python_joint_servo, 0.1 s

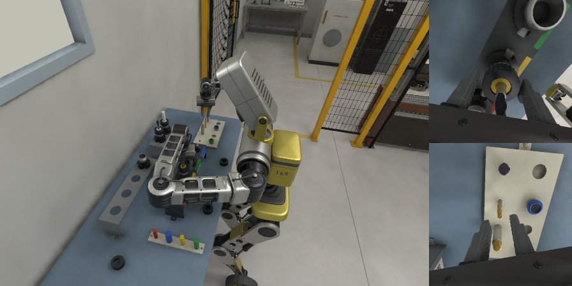R joints 113 85 -116 99 -89 87 -93, 376 -470 128, 0 0 -100, -96 -29 0, 28. L joints 95 25 -88 113 -84 92 -166, 358 45 175, 0 0 -100, -96 -27 0, 60. Torso joints 391. Base. Camera 84 749 980, 14 -74 -66, -98 -21 3
right.servo_j([1.975, 1.489, -2.028, 1.735, -1.550, 1.514, -1.630])
right.gripper.move(0.028)
left.servo_j([1.660, 0.442, -1.533, 1.969, -1.469, 1.612, -2.906])
left.gripper.move(0.060)
torso.move(0.391)
base.move(0.000, 0.000, 0.000)

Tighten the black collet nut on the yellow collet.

left.servo_j([1.664, 0.442, -1.538, 1.969, -1.466, 1.608, -2.672])
